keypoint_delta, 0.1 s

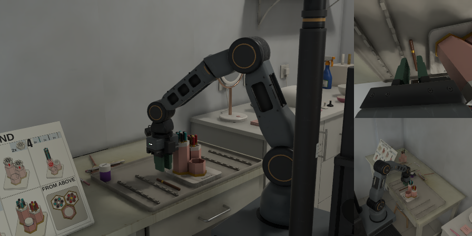R -56 468 1199, 0 100 -1, 75 0 66, 20. Base. Camera 537, -1 25 97, 100 2 0

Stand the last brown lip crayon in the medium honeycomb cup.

R476508525500500501500500501 B500500500
